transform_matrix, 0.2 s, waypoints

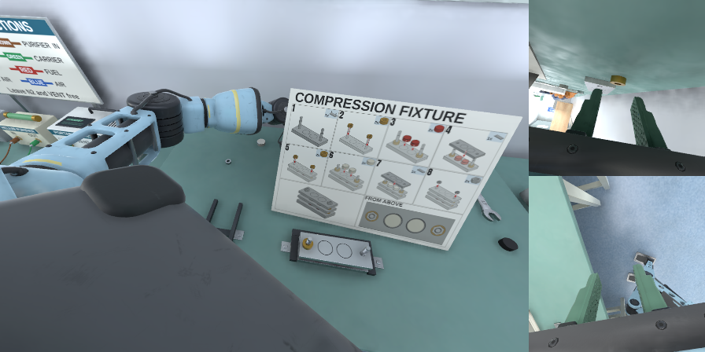R 340 -371 171, 1 -1 -100, -87 -49 -1, 41. L 722 208 41, 58 -61 -54, 72 69 0, 37. Base. Head 39 50. Camera 180 48 471, 50 40 -76, 62 -78 0
right matrix: 0.486 -0.874 0.013 0.340 -0.874 -0.486 -0.009 -0.371 0.014 -0.007 -1.000 0.171; gripper: 0.041
left matrix: -0.374 0.723 0.581 0.722 0.387 0.691 -0.611 0.208 -0.843 -0.004 -0.538 0.041; gripper: 0.037
base: 0.000 0.000 0.000
head: 0.674 0.869

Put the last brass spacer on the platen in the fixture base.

right matrix: 0.486 -0.874 0.013 0.340 -0.874 -0.486 -0.008 -0.371 0.014 -0.008 -1.000 0.171
left matrix: -0.374 0.721 0.584 0.736 0.387 0.693 -0.608 0.189 -0.843 -0.001 -0.538 0.037
